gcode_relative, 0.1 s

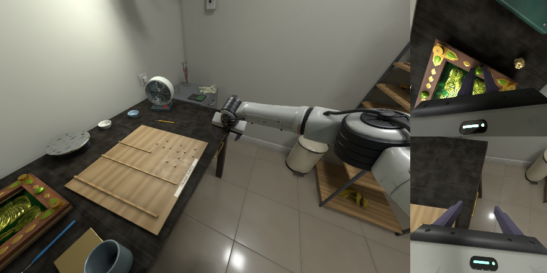R 689 -22 86, 52 0 -85, -22 -97 -14, 96. L -3 757 57, 0 0 -100, -33 94 0, 25. Base. Camera 154 11 528, 75 10 -65, 14 -99 0

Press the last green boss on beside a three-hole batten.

T2 G91 G1 X0.0 Y-0.1 Z-3.8 A0.0 B0.0 C0.0 S0.4
